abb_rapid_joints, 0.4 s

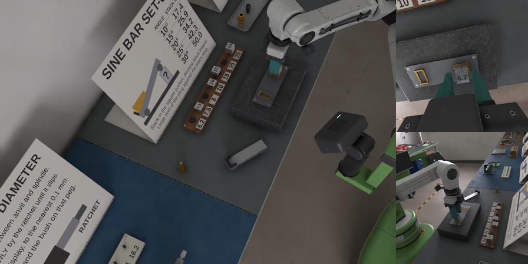R joints 58 109 -70 117 116 -99 54, 773 -29 100, 0 0 -100, 17 -98 0, 36. Torso joints 126. Camera 455 697 1175, 32 -33 -89, -81 -58 -7
MoveAbsJ [58.1,108.6,-69.5,116.8,116.0,-98.8,54.2], vmax, fine, tool0;
g_MoveTo 35.7;
Set_torso [126.4];

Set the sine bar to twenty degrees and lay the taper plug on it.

MoveAbsJ [52.9,110.3,-67.4,117.6,118.7,-99.1,50.8], vmax, fine, tool0;
g_MoveTo 40.7;
Set_torso [125.6];
